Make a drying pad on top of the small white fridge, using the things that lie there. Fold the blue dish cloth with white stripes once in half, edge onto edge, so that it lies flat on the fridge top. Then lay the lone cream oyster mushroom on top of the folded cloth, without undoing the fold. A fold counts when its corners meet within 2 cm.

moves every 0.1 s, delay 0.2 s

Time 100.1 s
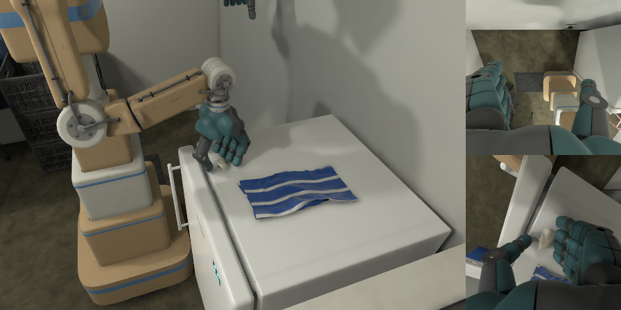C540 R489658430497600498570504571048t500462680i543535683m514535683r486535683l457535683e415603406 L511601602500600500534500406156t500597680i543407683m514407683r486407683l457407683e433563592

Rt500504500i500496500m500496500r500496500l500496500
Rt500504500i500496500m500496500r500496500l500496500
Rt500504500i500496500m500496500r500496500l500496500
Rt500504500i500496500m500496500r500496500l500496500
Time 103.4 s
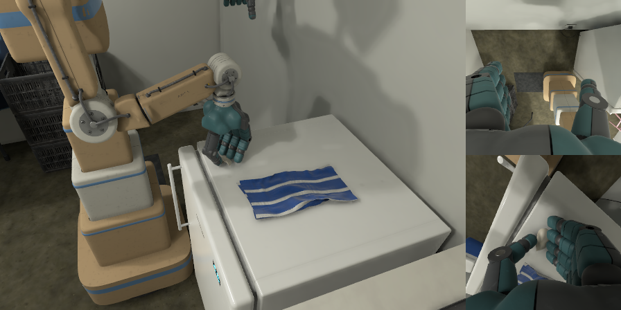C540 R493658436497600496558505582020t500473680i543518684m514518684r486518684l457518684e419605413 L511601602500600500534500406156t500597680i543407683m514407683r486407683l457407683e433563592

R507504519500482500500
R507504519500482499500
R507504519500482499500
R508503520499481500500
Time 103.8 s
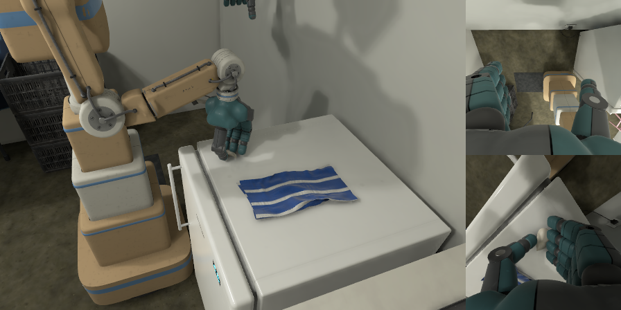C540 R496658442498600496536504593019t500473680i543518683m514518683r486518683l457518683e421606420 L511602603500600500534500406156t500597680i543407683m514407683r486407683l457407683e433563592

R509503521499481500500
R509504521500481500500
R509504521500481500500
R510503522500482499500
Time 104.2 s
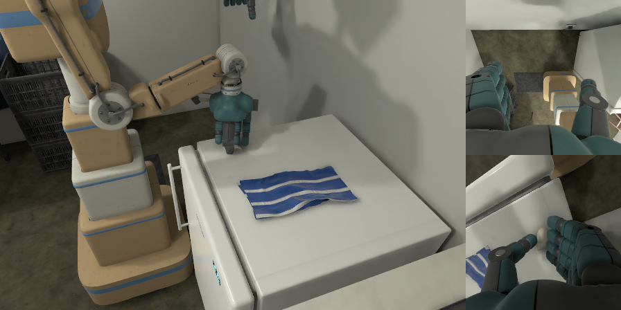C540 R499658450499600495508505600019t500473680i543518683m514518683r486518683l457518683e423607429 L511601602500600500534500406156t500597680i543407683m514407683r486407683l457407683e433563592

R510504522500482499500
R509504520500483500500
R508503518500485500500
R507503516500487499500
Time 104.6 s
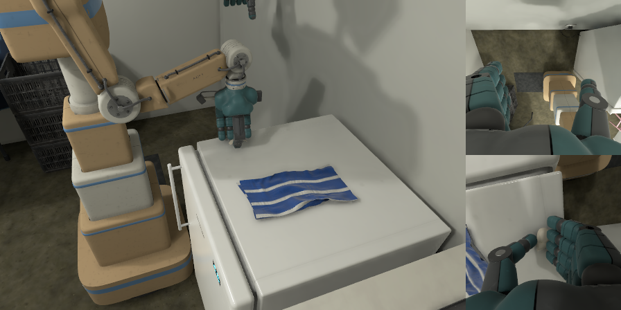C540 R503658458501600496481504598019t500473680i543518683m514518683r486518683l457518683e426607436 L511601602500600500534500406156t500597680i543407683m514407683r486407683l457407683e433563592

R505504511500492499500
hold
hold
hold
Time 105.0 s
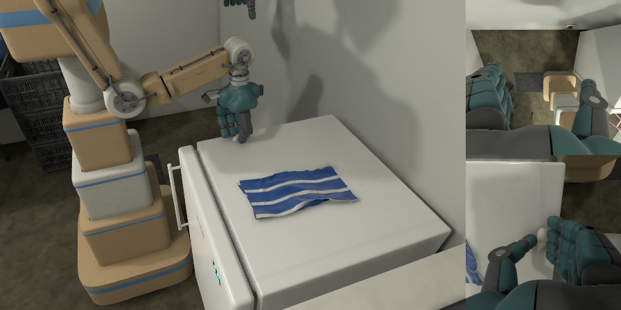C540 R505658462501600496467505594019t500473680i543518683m514518683r486518683l457518683e428606441 L511602602500600500534500406156t500597680i543407683m514407683r486407683l457407683e433563592

R499504505
R497503509t500504499m500499500r500499500
R498503508501500500500t500501500l500499500
R499503506t500499500i500501500m500501500r500501500l500501500
R500502504501499501500t500498500i500502500m500502500r500502500l500502500
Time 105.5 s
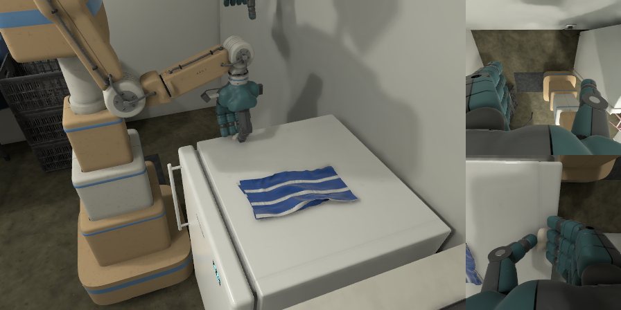C540 R505658464502600496467504594019t500473680i543518683m514518683r486518683l457518683e428606442 L511601602500600500534500406156t500597680i543407683m514407683r486407683l457407683e433563592

R500502504502499501500t500498500i500503500m500503500r500503500l500503500
R500502503t500497500i500503500m500503500r500503500l500503500
R499501503501500500500t500494500i500507500m500507500r500507500l500507500
R500501503t500489500i500513500m500513500r500513500l500513500
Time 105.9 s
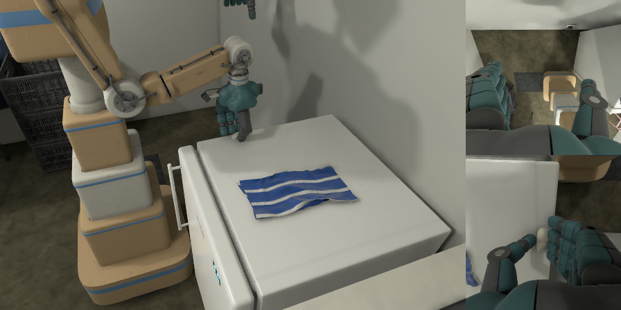C540 R505658464501600498466502594023t500471681i543520683m514520683r486520683l457520683e428606441 L511602602500600500534500406156t500597680i543407683m514407683r486407683l457407683e433563592

Rt500485500i500517500m500517500r500517500l500517500
Rt500489500
Rt500494500
Ri500503500m500503500r500503500l500503500
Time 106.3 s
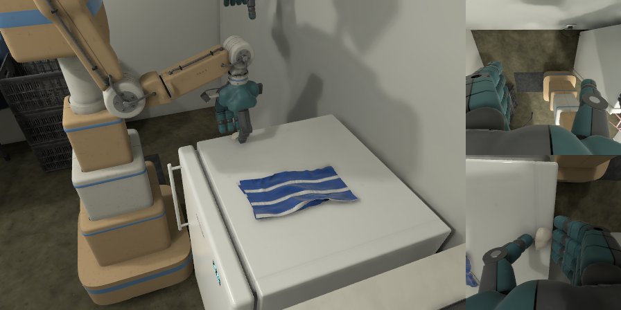C540 R504658465501600499466501594048t500461681i543534684m514534684r486534684l457534684e428606441 L511601602500600500534500406156t500597680i543407683m514407683r486407683l457407683e433563592

R500503502499500500500
R500506503495500499500
R500509504490500497500
R500511504487500496500
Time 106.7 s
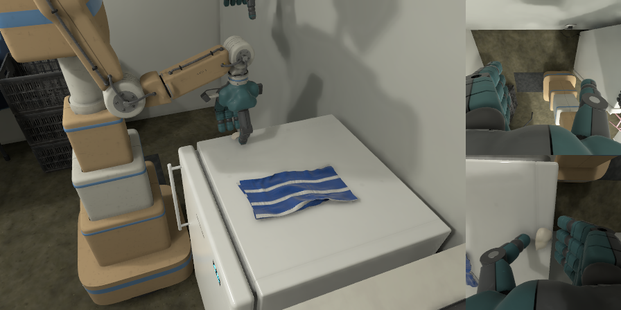C540 R504659465501600498466502594055t500458681i543539684m514539684r486539684l457539684e428606441 L511601602500600500534500406156t500597680i543407683m514407683r486407683l457407683e433563592

R500510504488500495500
R500507503493500497500
R500505501
hold
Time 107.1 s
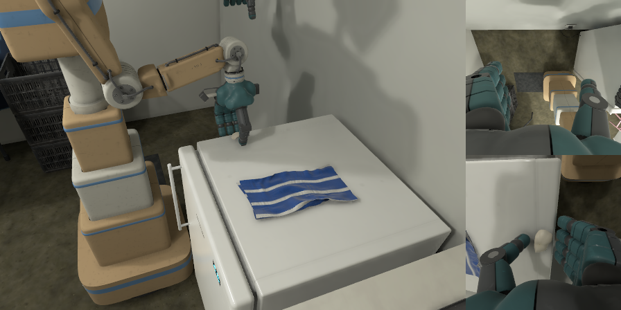C540 R504661466507598481467520592056t500457681i543539684m514539684r486539684l457539684e424606452 L510602603500600500534500406156t500597680i543407683m514407683r486407683l457407683e433563592

R500504501500500500500t500502500i500498500m500498500r500498500l500498500
Rt500503500
R499503502t500506499i500497500m500497500r500497500l500497500
Rt500507499
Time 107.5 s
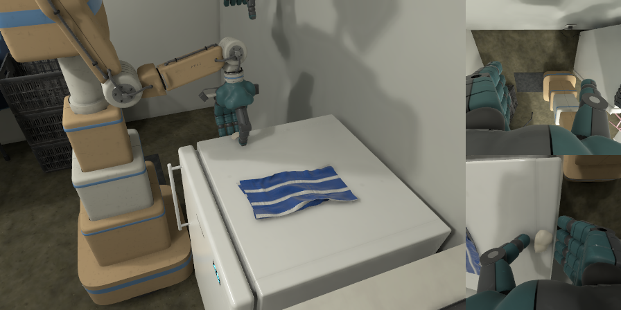C540 R504662465507598480467521592055t500457681i543538684m514538684r486538684l457538684e423606453 L511601602500600500534500406156t500597680i543407683m514407683r486407683l457407683e433563591

R499503503t500506499
Rt500506499i500498499m500498499r500498499l500498499
hold
R499503504i500498500m500498500r500498500l500498500
Ri500498500m500498500r500498500l500498500
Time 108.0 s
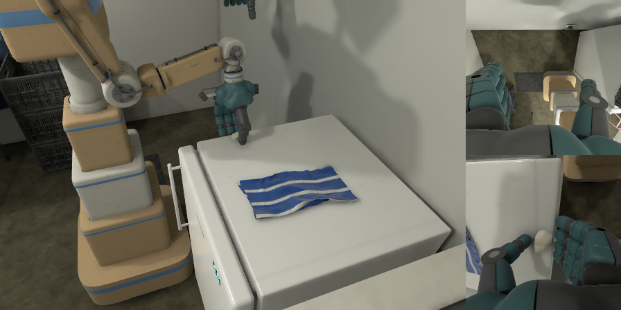C540 R504662465507598480467521592049t500462680i543536683m514536683r486536683l457536683e423606453 L511601602500600500534500406156t500597680i543407683m514407683r486407683l457407683e433563592

Rt500504500
R500503502
Rt500504500i500499500m500499500r500499500l500499500
Ri500498500m500498500r500498500l500498500
R500503503
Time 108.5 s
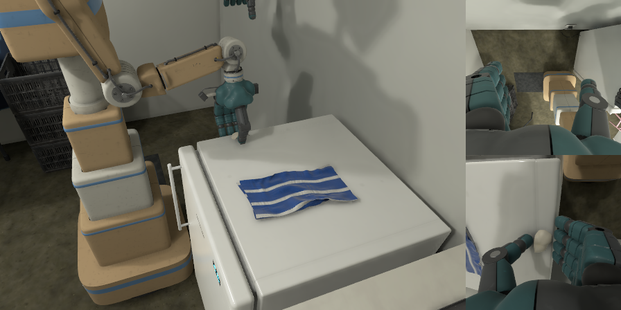C540 R504661466507598480467521592043t500465680i543533683m514533683r486533683l457533683e423606454 L511601602500600500534500406156t500597680i543407683m514407683r486407683l457407683e433563592

Rt500504500
R499503503i500498500m500498500r500498500l500498500
R499503503
R499503503t500504499i500498500m500498500r500498500l500498500
Ri500498500m500498500r500498500l500498500
Rt500504499
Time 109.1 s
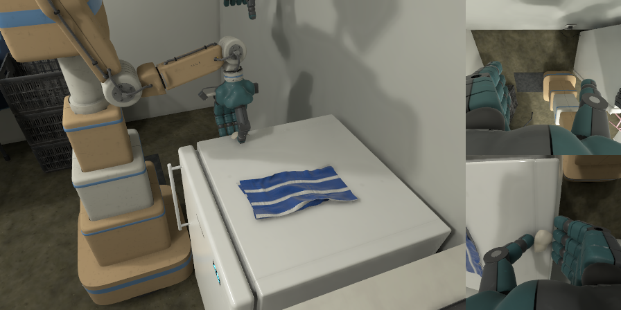C540 R504661466507598480467521592039t500466680i543531683m514531683r486531683l457531683e423606454 L511602602500600500534500406156t500597680i543407683m514407683r486407683l457407683e433563592

Ri500498500m500498500r500498500l500498500
hold
R500503502
Rt500504500
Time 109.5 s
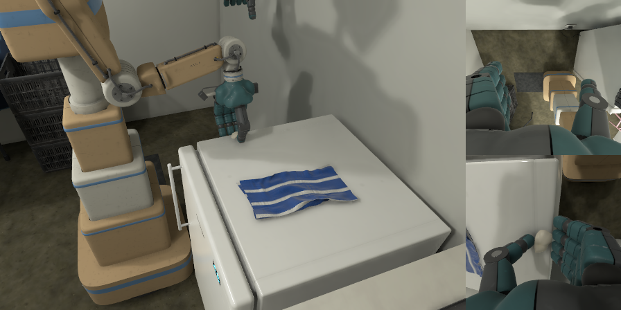C540 R504661466507598480467521592037t500468679i543530683m514530683r486530683l457530683e423606454 L511601602500600500534500406156t500597680i543407683m514407683r486407683l457407683e433563591

hold
hold
R500501502i500498500m500498500r500498500l500498500
R500499502
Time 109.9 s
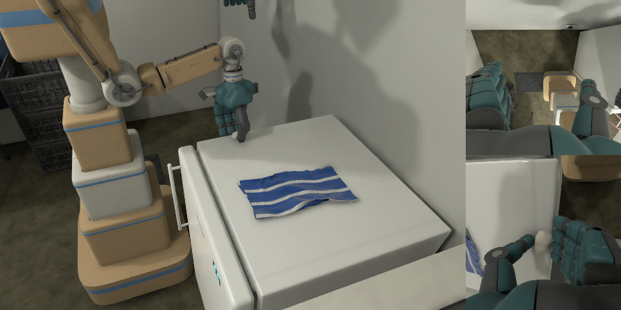C540 R504661466507598480467521592035t500469679i543530683m514530683r486530683l457530683e423606454 L511601602500600500534500406156t500597680i543407683m514407683r486407683l457407683e433563591

R500497502t500503500i500498500m500498500r500498500l500498500
R500496501t500503500i500497500m500497500r500497500l500497500
R501495500
R501496499t500503500i500497500m500497500r500497500l500497500
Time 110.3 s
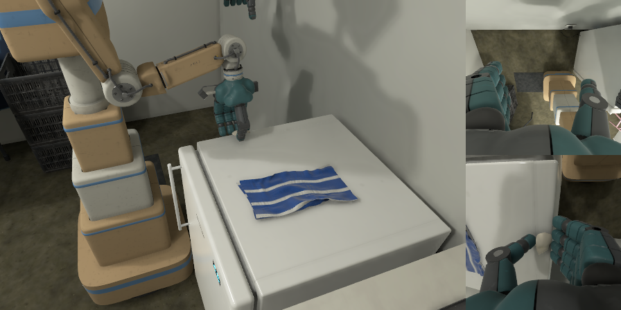C540 R504660466507598481467521592031t500471679i543528683m514528683r486528683l457528683e423606454 L511601602500600500534500406156t500597680i543407683m514407683r486407683l457407683e433563591

R502497498
R503497496t500503500i500498500m500498500r500498500l500498500
R503497494t500502501i500496500m500496500r500496500l500496500
R503497492t500502501i500496500m500496500r500496500l500496500
